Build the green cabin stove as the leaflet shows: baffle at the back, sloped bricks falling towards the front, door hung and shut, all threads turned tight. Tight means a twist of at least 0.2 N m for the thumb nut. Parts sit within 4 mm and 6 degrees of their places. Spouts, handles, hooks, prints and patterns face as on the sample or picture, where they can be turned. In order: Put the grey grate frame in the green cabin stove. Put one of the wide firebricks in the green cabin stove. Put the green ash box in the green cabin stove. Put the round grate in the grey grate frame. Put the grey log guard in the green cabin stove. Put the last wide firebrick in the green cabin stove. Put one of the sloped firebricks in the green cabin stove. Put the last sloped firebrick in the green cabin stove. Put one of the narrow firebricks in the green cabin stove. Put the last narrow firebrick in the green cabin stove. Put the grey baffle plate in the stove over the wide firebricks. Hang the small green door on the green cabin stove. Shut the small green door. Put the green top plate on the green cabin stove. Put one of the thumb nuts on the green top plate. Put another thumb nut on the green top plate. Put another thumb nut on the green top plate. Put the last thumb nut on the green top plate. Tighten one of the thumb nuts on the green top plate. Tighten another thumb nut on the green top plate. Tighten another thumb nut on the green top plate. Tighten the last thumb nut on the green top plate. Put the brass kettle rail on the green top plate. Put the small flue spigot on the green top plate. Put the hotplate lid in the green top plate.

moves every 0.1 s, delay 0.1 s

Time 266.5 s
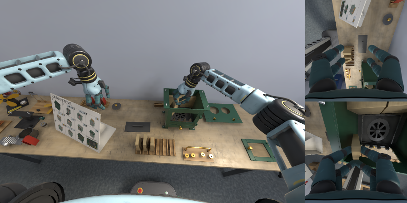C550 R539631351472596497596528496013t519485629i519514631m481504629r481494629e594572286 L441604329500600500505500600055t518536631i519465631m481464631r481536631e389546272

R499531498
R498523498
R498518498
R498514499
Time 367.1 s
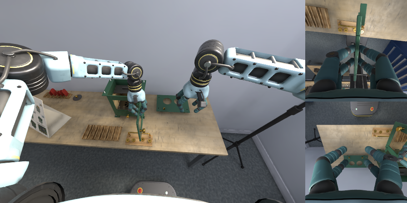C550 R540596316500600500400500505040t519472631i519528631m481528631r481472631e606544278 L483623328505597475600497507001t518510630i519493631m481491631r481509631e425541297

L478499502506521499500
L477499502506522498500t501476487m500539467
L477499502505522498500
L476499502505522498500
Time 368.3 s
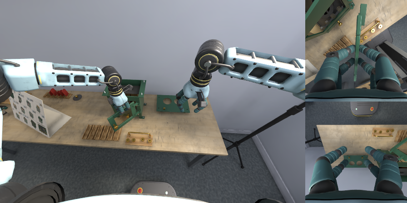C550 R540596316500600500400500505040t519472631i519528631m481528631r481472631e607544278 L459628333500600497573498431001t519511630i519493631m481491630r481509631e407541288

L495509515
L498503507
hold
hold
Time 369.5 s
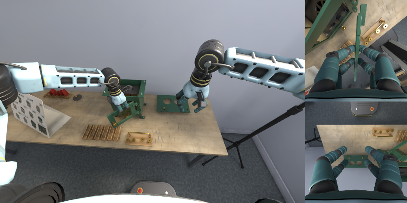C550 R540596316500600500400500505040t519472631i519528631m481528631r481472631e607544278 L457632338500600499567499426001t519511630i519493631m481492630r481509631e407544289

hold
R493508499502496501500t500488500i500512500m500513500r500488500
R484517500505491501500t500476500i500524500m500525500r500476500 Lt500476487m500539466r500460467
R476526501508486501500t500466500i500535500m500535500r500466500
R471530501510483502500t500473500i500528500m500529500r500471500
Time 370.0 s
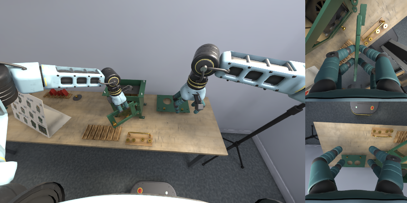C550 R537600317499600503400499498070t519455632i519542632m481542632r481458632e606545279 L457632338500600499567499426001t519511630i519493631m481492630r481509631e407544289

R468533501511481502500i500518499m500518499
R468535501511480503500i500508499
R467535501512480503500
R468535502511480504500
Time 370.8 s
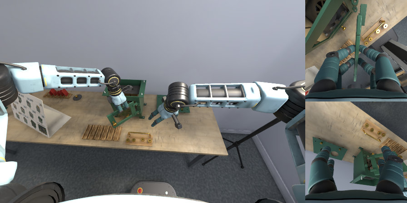C550 R516622320487596523410499457111t519434631i519566631m481566631r481434631e596556287 L457632338500600499567499426001t519511630i519493631m481492630r481509631e407544289

R469534502510481506500
R471532502509482506500
R476527501508484506500
R482521500507488505500
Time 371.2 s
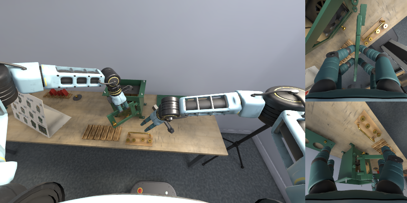C550 R503635321474592530423499436111t519434631i519566631m481566631r481434631e590562289 L457632338500600499567499426001t519511630i519493631m481492630r481509631e407544289

R490513500504493503500
hold
R499501499501499501500
hold
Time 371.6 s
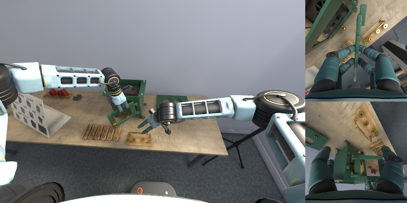C550 R499640322468589532429500429111t519434631i519566631m481566631r481434631e588567290 L457632338500600499567499426001t519511630i519493631m481492630r481509631e407544289

R501499498
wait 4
R502499498
hold
hold
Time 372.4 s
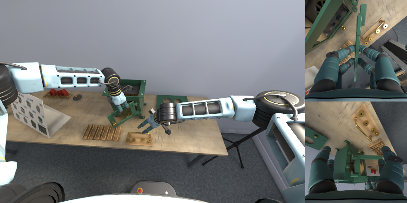C550 R499640322468589532429500429111t519434631i519566631m481566631r481434631e588567290 L457632338500600499567499426001t519511630i519493631m481492630r481509631e407544289

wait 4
L504496505501499501500
L506497511501497501500
L508499514501497501500
R501499499 L507501512501497501500
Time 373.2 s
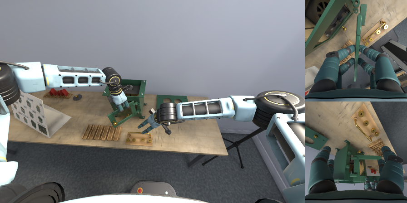C550 R499640322468589532429500429111t519434631i519566631m481566631r481434631e588567290 L458632340500600500568500427001t518511630i519493631m481492630r481509631e409544290

L505503508
L503503503
hold
L501498498
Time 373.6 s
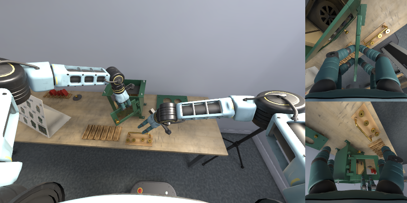C550 R499640322468589532429500429111t519434631i519566631m481566631r481434631e588567289 L459634344499600500570501429001t518511630i519493631m481492630r481509631e412546292

hold
hold
hold
Li500539469r500460466
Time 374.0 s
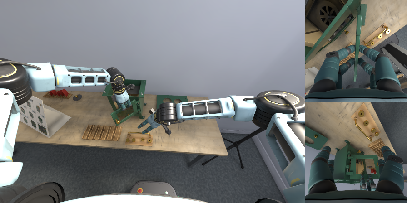C550 R499640322468589532429500429111t519434631i519566631m481566631r481434631e588567290 L459635344499600501570501429001t518511630i519493631m481492630r481509631e413546293

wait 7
L501495497
hold
hold
L501496498
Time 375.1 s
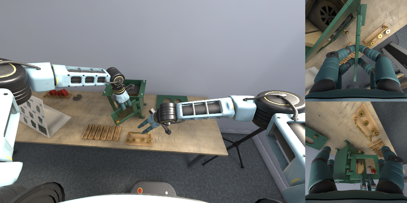C550 R499640322468589532429500429111t519434631i519566631m481566631r481434631e588567290 L459635344499600501570501429001t518511630i519493631m481492630r481509631e412546292

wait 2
L501497499
L500499499500499500500
L500500499
L500501499
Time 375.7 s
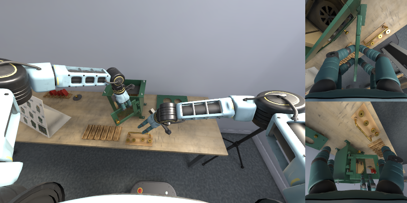C550 R499640322468589532429500429111t519434631i519566631m481566631r481434631e588567290 L459635344499600501570501429001t518511630i519493631m481492630r481509631e413547293

R501499498 L501501499
L501501499
L501501498
L501501498
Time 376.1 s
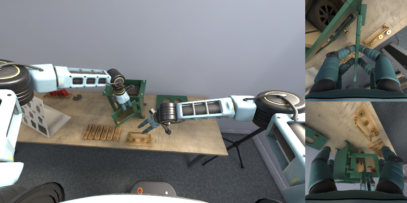C550 R499640322468589532429500429111t519434631i519566631m481566631r481434631e588567290 L459637344499600500571501429001t518511630i519493631m481492630r481509631e413548293

L501501498
L501502498
L501503498
L500503498
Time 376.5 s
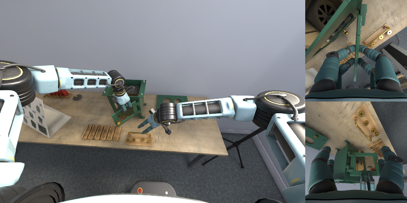C550 R499640322468589532429500429111t519434631i519566631m481566631r481434631e588567290 L459639344499600500571501429001t518511630i519493631m481492630r481509631e413549293

L500501498
hold
L501497498
hold
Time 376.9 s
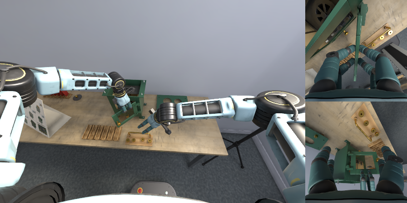C550 R499640322468589532429500429111t519434631i519566631m481566631r481434631e588567290 L459641344499600501571501429001t518511630i519493631m481492630r481509631e414549293

Lt500477488m500540465r500460465
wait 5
L501500499500500500500t500488495i500522488m500524486r500476486
Lt500499500i500499500m500501500r500501500
Lt500502500i500498500m500498500r500502500
Lt500504500i500496500m500496500r500504500
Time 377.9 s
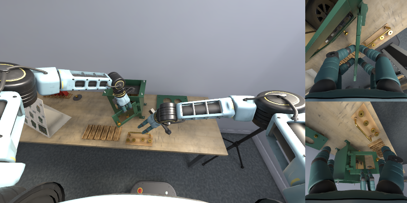C550 R499640322468589532429500429111t519434631i519566631m481566631r481434631e588567290 L459641345500600501571501429003t518512631i519493631m481491631r481510631e414550294

L501500499t500508499i500489499m500492499r500508499
Lt500509500i500489500m500491500r500509500
Lt500504500i500492500m500494500r500506500
Lt500500501i500497500
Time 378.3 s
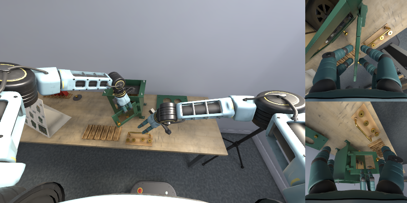C550 R499640322468589532429500429111t519434631i519566631m481566631r481434631e588567290 L459641345500600501571501429015t518517630i519486631m481485631r481515631e413550294

R508495498499498499500 L499492497500501500500
R523488499498494497500 L499480496500503500500
R539481500496489494500 L503475488499504500500
R551475500495486492500e534472484 L511479475499504500500e493485494
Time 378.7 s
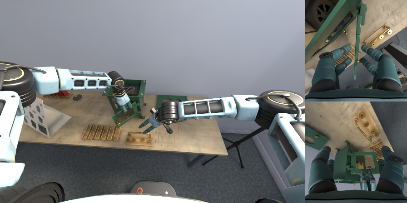C550 R502638322468590530431500428111t519434631i519566631m481566631r481434631e591565289 L459639344500600501570501428022t518519631i519481631m481481631r481519631e413549293

R558472499494484491500e536471479 L517494466e497491497
R561470499494483491500e536474476 L519514464e499504500
R561470500494483491500e533479474 L516531469e503517504
R561470501494483490500e529482474 L513542476e506523506
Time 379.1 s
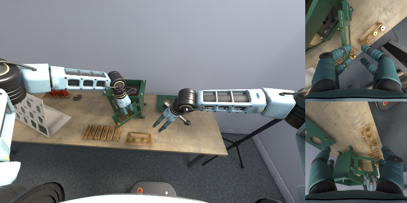C550 R520630322473594520445502417111t519434631i519566631m481566631r481434631e603556283 L463636335500600500567500426022t518519631i519481631m481481631r481519631e410546292

R561469500494482490500e526484474 L505541486500503500500
R561469500495482489500 L494532496500509499500
R561469499495483489500 L484520505500516499500
R561470499496483489500 L478510511500520500500
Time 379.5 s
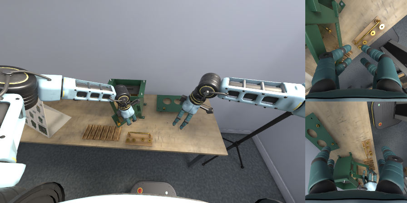C550 R539621323479597510461501408111t519434631i519566631m481566631r481434631e613550273 L466648330499600500566500425022t518519631i519481631m481481631r481519631e412553294

R560470499496483489500 L476503515501523500500
R559471499497483489500 L478501517500524500500
R553474500497485490500 L480500518500524500500
R544479499498488491500 L481499518500524500500
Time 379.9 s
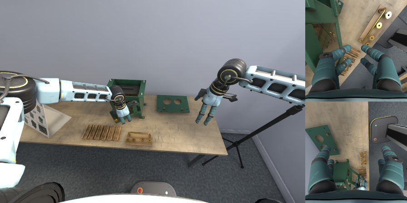C550 R562610323491600503483501401111t519434631i519566631m481566631r481434631e619548265 L458652334500600500543500410022t518519631i519481631m481481631r481519631e410555293

R531485499498492493500 L483499518500523500500
R517491499499495496500 L484499518500522500500
L487499518501520500500
R501498499 L490499516501516500500
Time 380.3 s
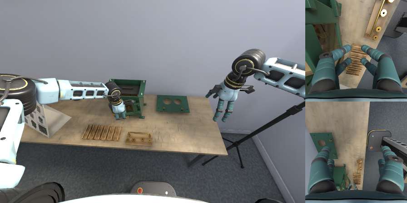C550 R574604323499600500495500400111t519434631i519566631m481566631r481434631e621547262 L452652341500600499516499401022t518519631i519481631m481481631r481519631e409557292

R499499499500500499500 L494500512501511500500
L497500506
hold
R500500498
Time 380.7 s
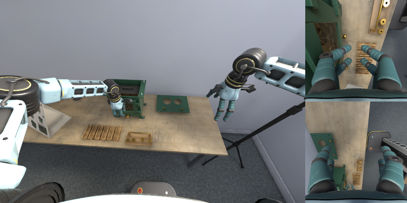C550 R575604323500600500495500400111t519434631i519566631m481566631r481434631e621547262 L450652346500600500501500400022t518519631i519481631m481481631r481519631e410558293

L499499499500500500500
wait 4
R499499499
R498499500 L499500500
hold
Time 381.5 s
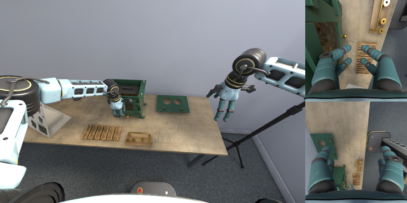C550 R575604323500600500495500400111t519434631i519566631m481566631r481434631e621547262 L449652346500600500500500400022t518519631i519481631m481481631r481519631e410558293

hold
hold
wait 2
L499499500500501500500
L499499502500502500500
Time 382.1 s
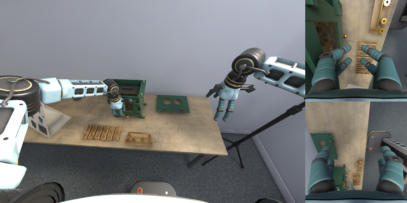C550 R575604323500600500495500400111t519434631i519566631m481566631r481434631e621547262 L449653346500600500500500400022t518519631i519481631m481481631r481519631e410558293

L499500504500503500500
L499500505500503500500
L498500505500503500500
L498499505500503500500
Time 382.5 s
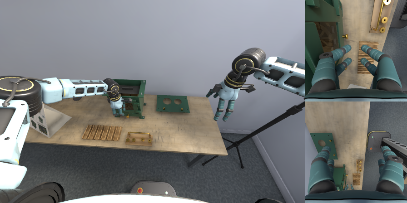C550 R575604323500600500495500400111t519434631i519566631m481566631r481434631e621547262 L449653348500600500498500400021t518519631i519482631m481481631r481519631e411559293

Li500498500
L500500500500500500500i500497500
L500500500500498500500i500496501m500497501
Li500495501
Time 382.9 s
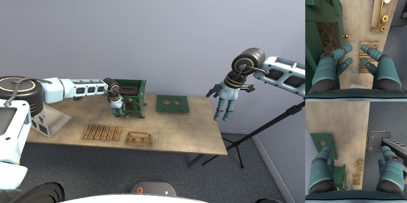C550 R575604324500600500495500400111t519434631i519566631m481566631r481434631e621547263 L449653349500600500495500400019t518519631i519484631m481483631r481519631e411559294

L500500500m500497501
L500500500499500500500i500495500
Lm500498500
R500501499500501500500 L500498499i500495500
R500510499500508500500 L499490492
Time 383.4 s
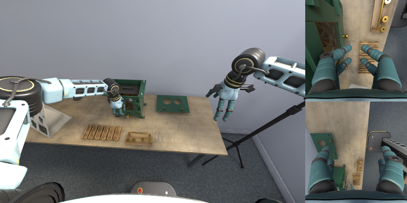C550 R575604324500600500495500400111t519434631i519566631m481566631r481434631e621547263 L449653348500600501496501400021t518519631i519482631m481480632r481519631e411559294

R501521499500518500500 L499479484499500500500
R501534498500529500500 L498467477m500501500
R502543497500536500500 L498456475i500502500
R502548497500541500500 L498444480499497500500
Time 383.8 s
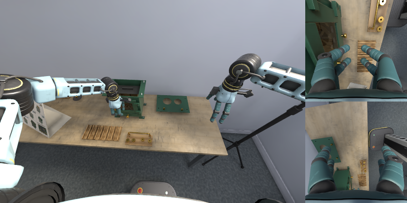C550 R575610323500600500478500403111t519434631i519566631m481566631r481434631e621548262 L449647344500600500496500400025t518519631i519478631m481479631r481519631e406555290

R502551498501543500500 L498436486499492500500i500503500
R502552498501544500500 L497443491499481500500e489477488
R502552498501544500500 L497457493499470500500e493482491
R502552498500544500500 L496473494499463500500e497485494
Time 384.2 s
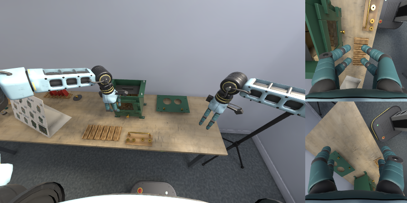C550 R576627323500600500433500425111t519434631i519566631m481566631r481434631e621554264 L448627339500600500505500400023t518519631i519480631m481481631r481519631e400546285

R502552498500544500500e493515510 L496482494499459500500e498491496
R502550498500542500500 L496487495499458500500e498495497
R502546498501539500500 L496489494499458500500e498495497
R502538498501533500500 L496490494499459501500
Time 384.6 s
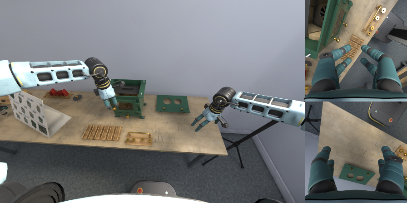C550 R576646323500600499405500469111t519434631i519566631m481566631r481434631e618559267 L447619337500600500549499413022t518519631i519481631m481481631r481519631e398542282

R502530498501526500500 L496490494500459501500
R501518498501516500500 L496491495500458501500
R500508499 L496491495500458500500
L496491495500458500500
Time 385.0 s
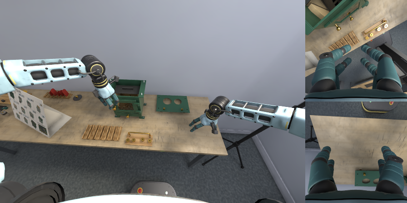C550 R577657322500600499400500500111t519434631i519566631m481566631r481434631e616564269 L446617336500600499581499442022t518519631i519481631m481481631r481519631e397541280

L496490494500458500500e498494496
L496490494500458501500e499492496
L496490495500458501500
L496491495500459500500
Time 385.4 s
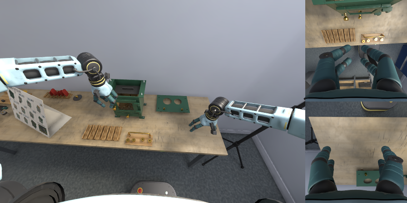C550 R577658323500600500400500504111t519434631i519566631m481566631r481434631e616564269 L444613334500600499600500495022t518519631i519481631m481481631r481519631e395539278

L496491495500459500500
L496490495500458500500e495503496
L496490494500458501500
L496491494499458501500
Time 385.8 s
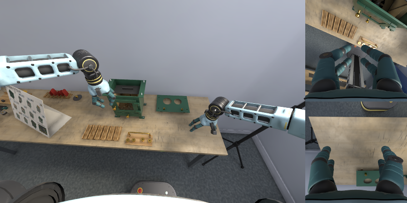C550 R577658323500600500400500504111t519434631i519566631m481566631r481434631e616564269 L443610333500600499590500543022t518519631i519481631m481481631r481519631e394538276

L497491494500458500500
L497490495500458500500
L497490495500459500500
L496491495499461500500
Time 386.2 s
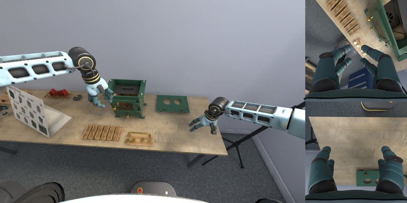C550 R577658323500600500400500504111t519434631i519566631m481566631r481434631e616564269 L442607331500600499558500581022t518519631i519481631m481481631r481519631e392538274

L496492495499463501500e500494497
L497493496500469501500
L498494496500476501500
L499496497500485500500
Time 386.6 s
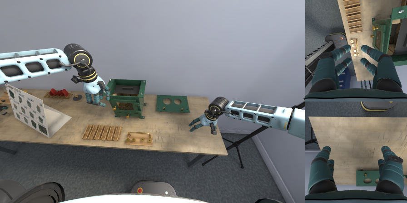C550 R577658323500600500400500504111t519434631i519566631m481566631r481434631e616564269 L441604330500600499517501598022t518519631i519481631m481481631r481519631e391537273

hold
hold
hold
hold
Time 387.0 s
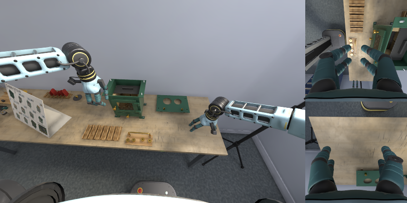C550 R577658323500600500400500504111t519434631i519566631m481566631r481434631e616564269 L440603330500600499504501600022t518519631i519481631m481481631r481519631e391536272

B501501500
B506503500
B513506500
B521509500
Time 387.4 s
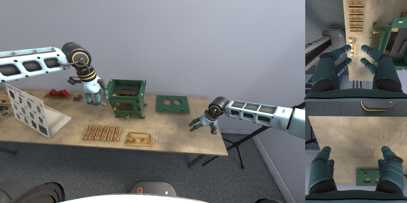C550 R577658323500600500400500504111t519434631i519566631m481566631r481434631e616564269 L440603330500600499504501600022t518519631i519481631m481481631r481519631e391537273

B528512500
B535515500
B540518500
B545520500
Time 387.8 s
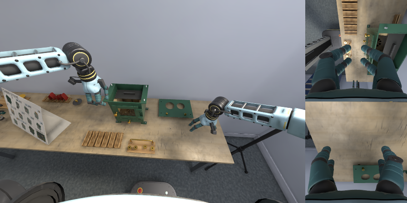C550 R577658323500600500400500504111t519434631i519566631m481566631r481434631e617564267 L440603330500600499504501600022t518519631i519481631m481481631r481519631e392536271

B548522499
B551523499
B553524500
B554524500
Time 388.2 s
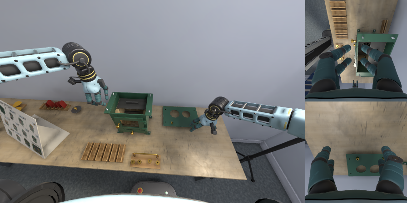C550 R577658323500600500400500504111t519434631i519566631m481566631r481434631e617564266 L440603330500600499504501600022t518519631i519481631m481481631r481519631e392536270

B554524500
B552523500
B549522500
B546520499
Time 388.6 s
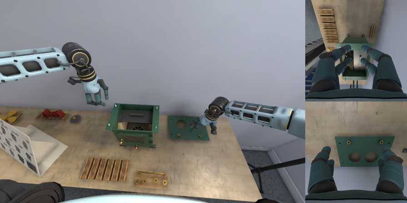C550 R577658322500600500400500504111t519434631i519566631m481566631r481434631e618564265 L440603329500600499504501600022t518519631i519481631m481481631r481519631e392536269

B542518499
B536516500
B530514500
B524511500
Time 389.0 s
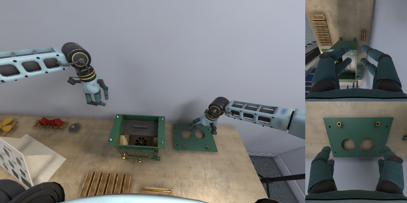C550 R577658322500600500400500504111t519434631i519566631m481566631r481434631e617564266 L440603329500600499504501600022t518519631i519481631m481481631r481519631e392536269

B517507500
B509504500
hold
hold
